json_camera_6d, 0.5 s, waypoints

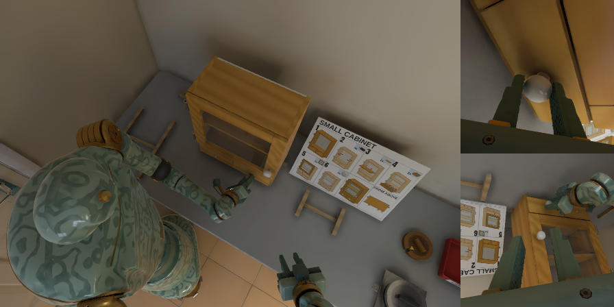R 167 299 799, -11 -28 95, -99 13 -8, 30. L 77 107 1189, 55 -51 66, 62 -28 -73, 30. Base. Camera 1181, -1 -42 -91
{"right": {"position": [0.167, 0.299, 0.799], "rotation": [0.102, 0.951, 0.293, -0.989, 0.130, -0.077], "gripper": 0.030}, "left": {"position": [0.077, 0.107, 1.189], "rotation": [-0.562, -0.812, -0.157, 0.616, -0.284, -0.735], "gripper": 0.030}, "base": [0.000, 0.000, 0.000]}

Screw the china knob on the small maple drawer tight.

{"right": {"position": [0.167, 0.299, 0.799], "rotation": [0.102, 0.951, 0.293, -0.989, 0.130, -0.077], "gripper": 0.030}, "left": {"position": [0.078, 0.105, 1.189], "rotation": [0.236, -0.656, -0.717, 0.797, 0.553, -0.244], "gripper": 0.026}, "base": [0.000, 0.000, 0.000]}
